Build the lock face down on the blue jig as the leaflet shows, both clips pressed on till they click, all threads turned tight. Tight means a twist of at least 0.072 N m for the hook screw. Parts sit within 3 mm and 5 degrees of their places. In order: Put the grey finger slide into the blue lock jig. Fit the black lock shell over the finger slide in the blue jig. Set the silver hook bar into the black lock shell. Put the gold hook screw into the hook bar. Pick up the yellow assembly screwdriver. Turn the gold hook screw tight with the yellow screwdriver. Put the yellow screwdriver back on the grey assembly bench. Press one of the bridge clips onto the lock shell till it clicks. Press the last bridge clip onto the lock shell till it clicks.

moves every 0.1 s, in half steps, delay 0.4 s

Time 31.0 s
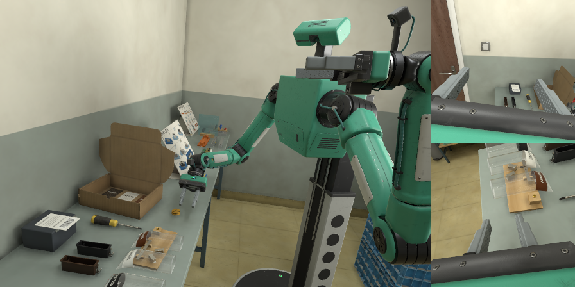C515 R479628483485560421401498517041e542607602 L539492381402508517518513598110e613577379

R435518436
R447520447500502500500
R463526467
R476528482
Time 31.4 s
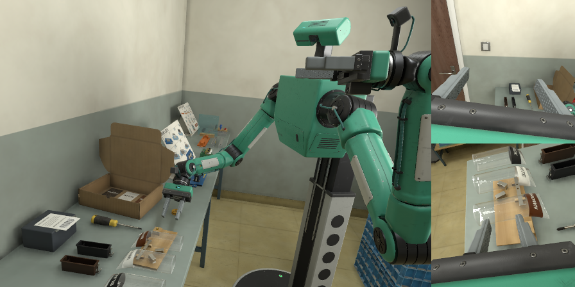C515 R463632462485559421402498518041e529601577 L538492381402508517518513598110e613577379

R489520494
R497508500
hold
hold
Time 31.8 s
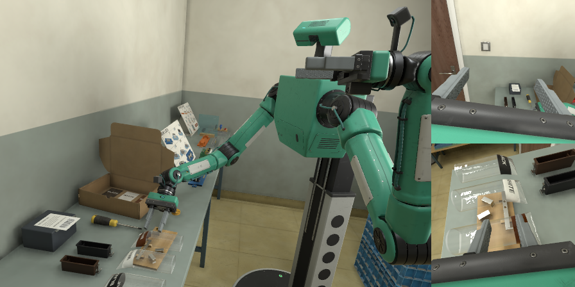C515 R454636452485560421402498518041e524596566 L538492381402508517518513598110e613577379

hold
hold
hold
R501498506
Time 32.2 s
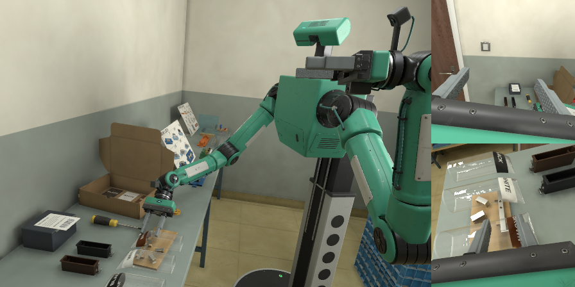C515 R452639451484559421402498519041e524595563 L539492381402508517518513598110e613577379

hold
R502496504
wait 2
R503510502502500501489
R503520502
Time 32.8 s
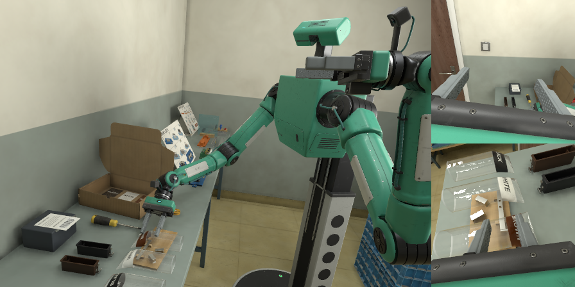C515 R452639451484559421402498519041e524595563 L539492381402508517518513598110e613577379

R502524501
R502522501
R502516501
hold
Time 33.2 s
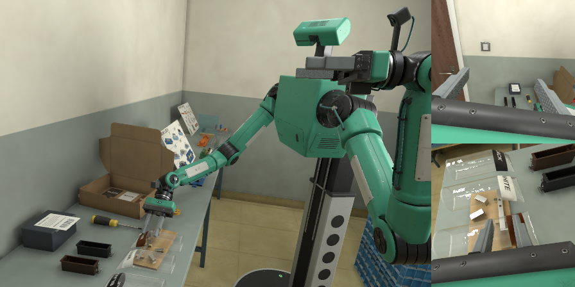C515 R452641451484560422402498519030e524595563 L539492381402508517518513598110e613577379

R502500504
Re506502492
hold
R502498501
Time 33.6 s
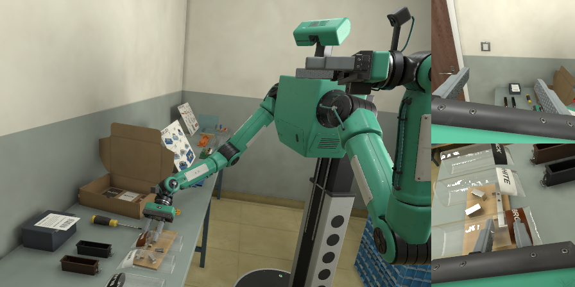C515 R452645451484560422402498519030e524595561 L539492381402508517518513598110e613577379

hold
R502496501499502502469
hold
R502498504500500500500
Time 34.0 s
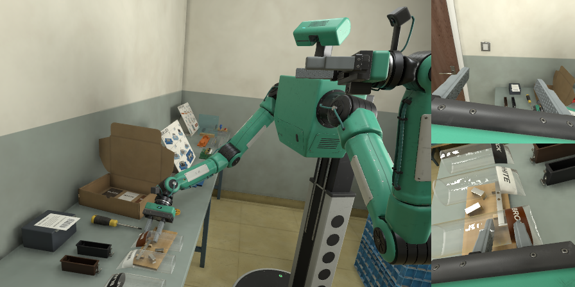C515 R452646451484560422402498519030e525596561 L539492381402508517518513598110e613577379

R500498503
hold
hold
R508480509
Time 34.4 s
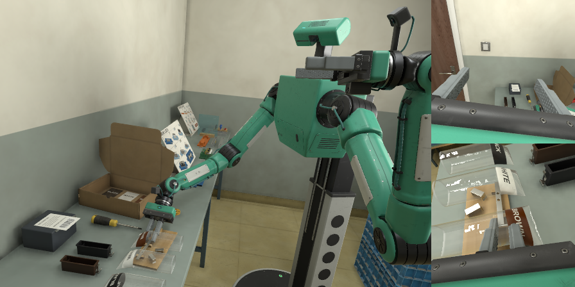C515 R452645451483560422402497519017e526596561 L539492381402508517518513598110e613577379

R517460518
R529452535
R542454547
R554456561498498499500
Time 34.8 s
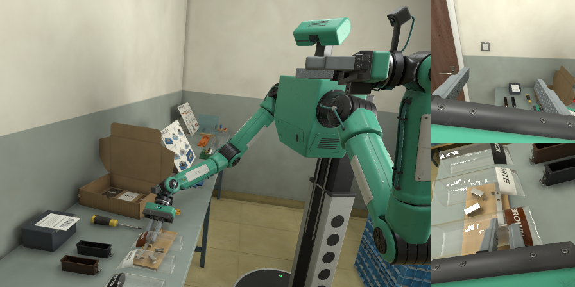C515 R453644452483560422402497519016e526596562 L538492381402508517518513598110e613577379

R563456570
R566456575
R567456578498498499500
R564460581e540514583
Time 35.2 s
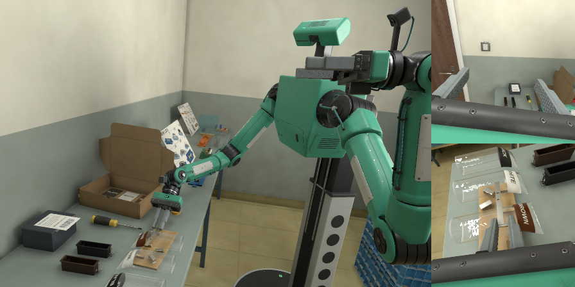C515 R459636459483560422402497519016e528600572 L539492381402508517518513598110e613577379

R560464586498498499500e542508584
R554472591e540500590
R546478598498496499500e536492595
R537486603
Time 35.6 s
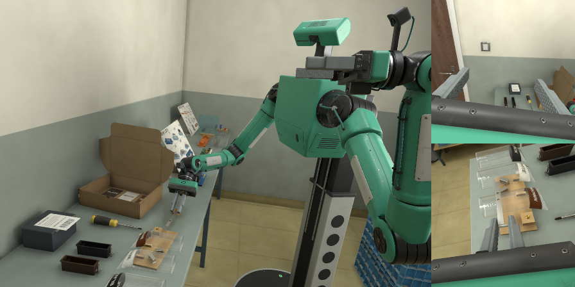C515 R473627475483560422402497519016e535605592 L539492381402508517518513598110e613577379

R529492607
R526498608
R525498609500498500500
R524498608
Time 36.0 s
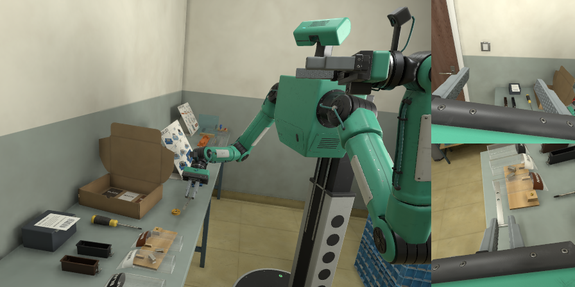C515 R484621495485560421402498517016e544605611 L539492381402508517518513598110e613577379

R524500608498498499500
R522500610
R524500608500498500500
R522500607
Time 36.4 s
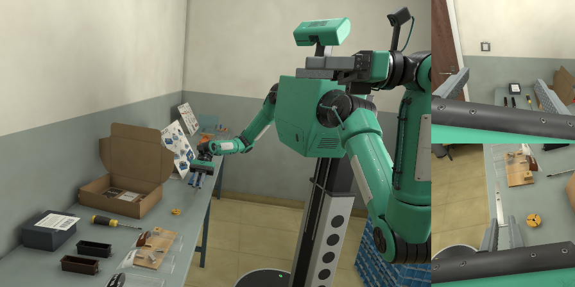C515 R490621521486560421401498516016e554596638 L539492381402508517518513598110e613577379

R522498607500498500500e543428573
R524498608
R523500605498498499500
R518502609
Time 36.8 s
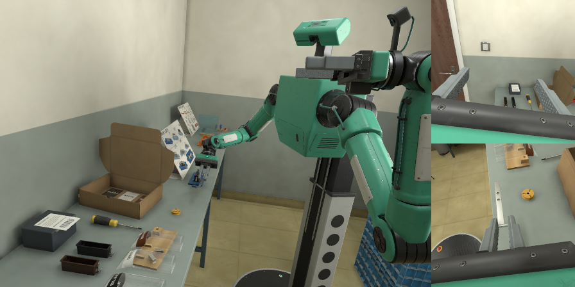C515 R494621541487560421401498515016e561585653 L539492382402508517518513598110e613577379

R511504608500498500500
R502508607
R492512607500498500500e534472515
R482516607e526492505
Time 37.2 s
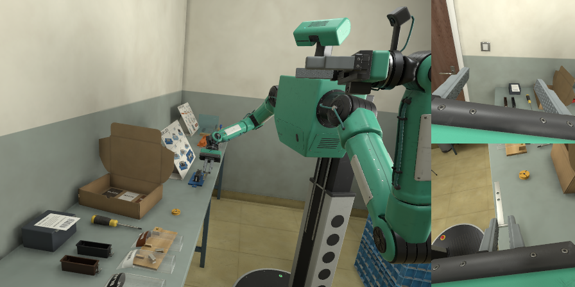C515 R499621564488559420401499514016e571568668 L539492382402508517518513598110e613577379

R474518604500498500500
R467518600
R467520593
R470522583
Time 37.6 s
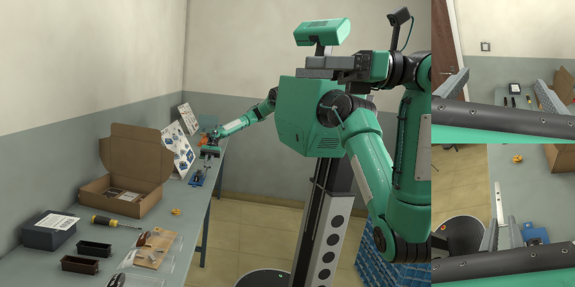C515 R498623587489559420401499513016e578556675 L539492382402508517518513598110e613577379

R475526569
R484530548
R493532530
R498522513
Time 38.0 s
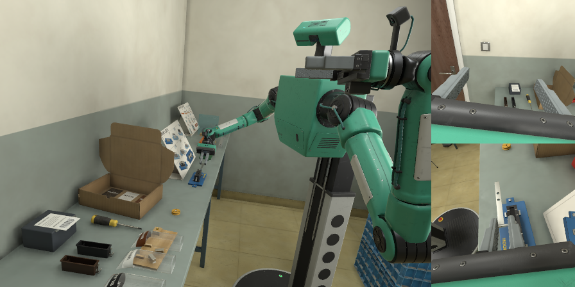C515 R491627608489559420401498512016e580557675 L538492382402508517518513598110e613577379

R500508503500498500500
R503502500
R503500500500500500500
hold
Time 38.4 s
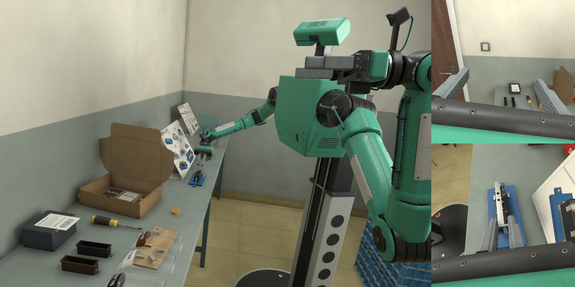C515 R488633617489559420401499512016e578562672 L538492382402508517518513598110e613577379

hold
hold
hold
R501498498
hold
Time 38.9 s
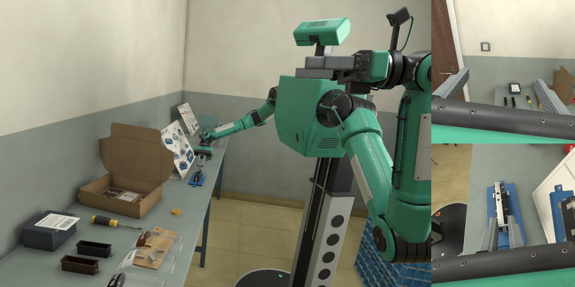C515 R487634617490559420401499512016e577563672 L538492382402508517518513598110e613577379

R501498498
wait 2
R501506498
R501514496502500501500
R501516496
R500514500
R502508501
hold
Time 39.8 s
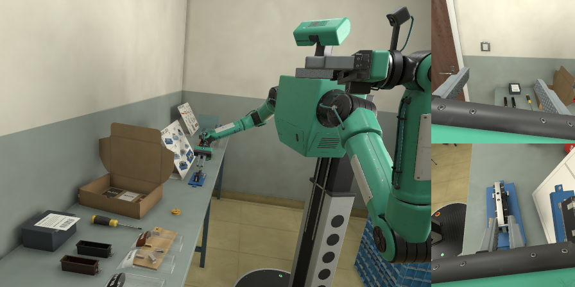C515 R487636617490559420401498511016e577564671 L539492382402508517518513598110e613577379

R503500500
hold
hold
hold
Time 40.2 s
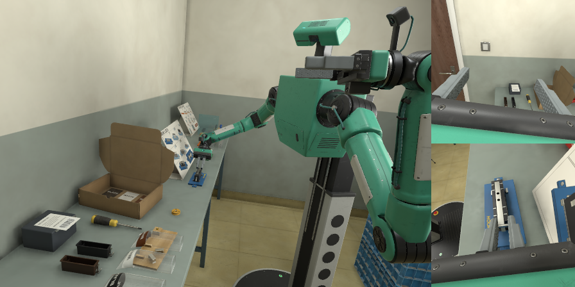C515 R487638617490559420401498512016e577566670 L538492382402508517518513598110e613577379

hold
R502500501
R502504501500498500500
R502506501
R502506501
R503506500
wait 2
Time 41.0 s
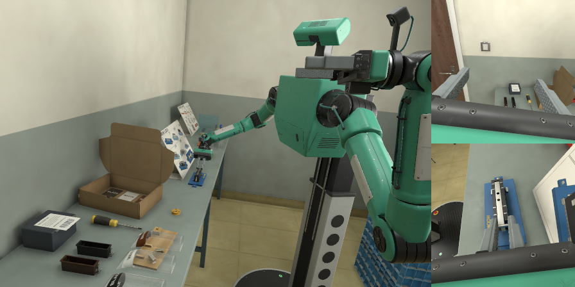C515 R487639617490559420401498511016e577566670 L539492382402508517518513598110e613577379

R503502500503500500514
hold
R500500500500500500500
R500498500
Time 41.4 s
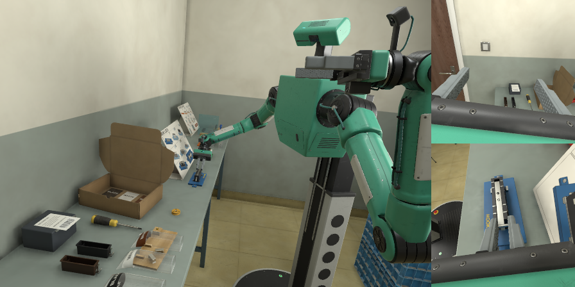C515 R487640617490559420401498511016e576567669 L539492382402508517518513598110e613577379

hold
hold
R508482489
R512468474
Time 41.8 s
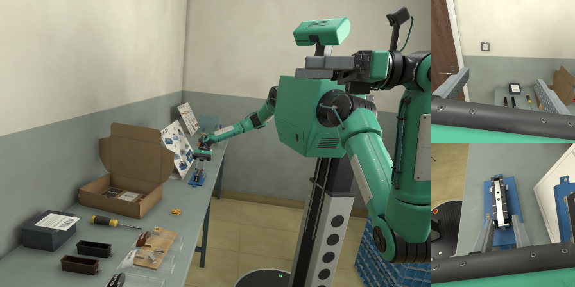C515 R487640617490560420401498511031e576567669 L538492382402508517518513598110e613577379

R522464454500502500500
R529470435500504500500
R537474418502504501500
R540476407502506501500
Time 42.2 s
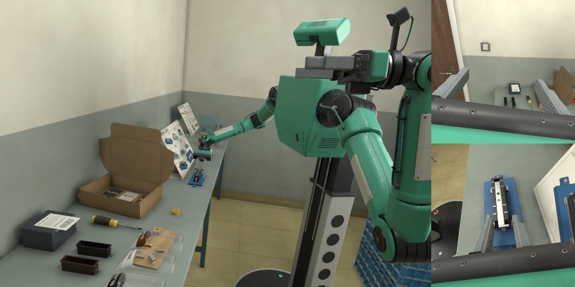C515 R487639616490560420401498511030e577566670 L538492382402508517518513598110e613577379

R538476401500506500500
R533478397500506500500
R522484394501508498500
R511486393503508500500
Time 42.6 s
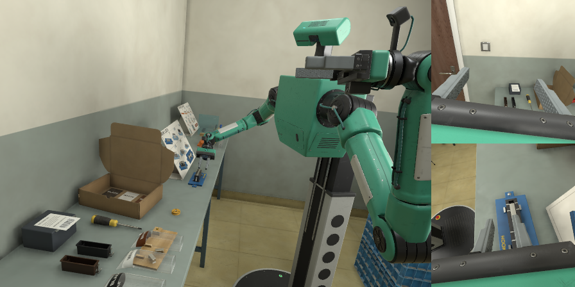C515 R493633603489560421401498513030e580561673 L539492382402508517518513598110e613577379

R499490392502508501500
R489494392500508500500
R482498391500508500500e469588441
R479498392503508500500e473598430
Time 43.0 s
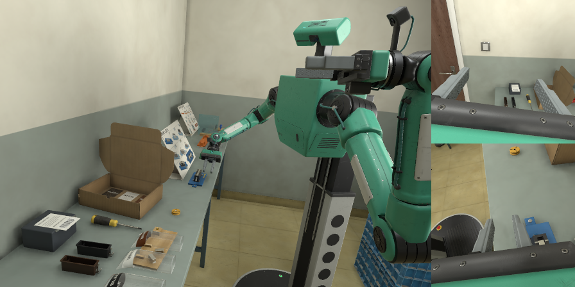C515 R500629580485561422402498518030e578560673 L539492382402508517518513598110e613577379

R479498392503510500500
R478498393503510500500
R478498393503510500500
R478498393503510500500
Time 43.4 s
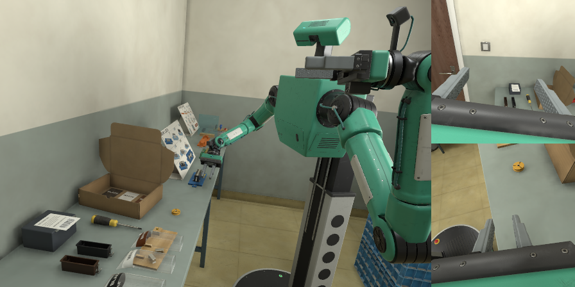C515 R498628557480562424403498524030e570573665 L538492382402508517518513598110e613577379

R480500394503510500500
R480498394502510501500
R477500395502508501500
R472500398503508500500
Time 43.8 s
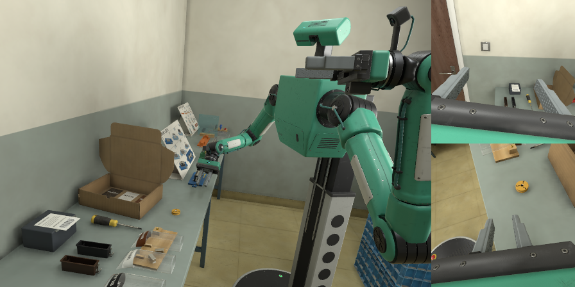C515 R492628533475564427405498531030e565593646 L539492382402508517518513598110e613577379

R463500399503508500500
R452502404501508498500
R442504411500508500500
R434506418502508501500
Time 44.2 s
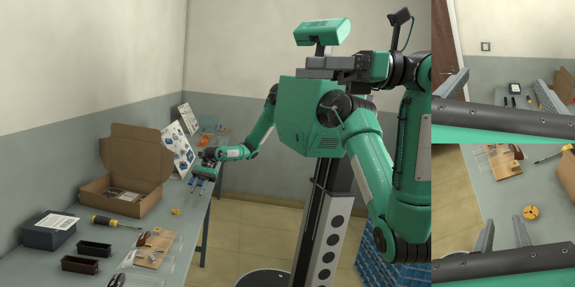C515 R487628510470565430407498537030e559607622 L539492381402508517518513598110e613577379

R431508423502508501500
R430508427500506500500
R435512436500504500500
R444514448500504500500
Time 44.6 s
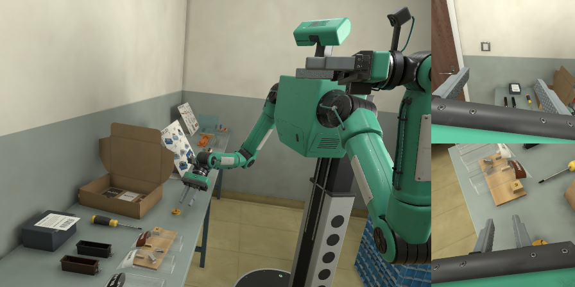C515 R477629488467566433409498542030e550611599 L539492381402508517518513598110e613577379

R461522465
R477526480
R489520494
R496506502
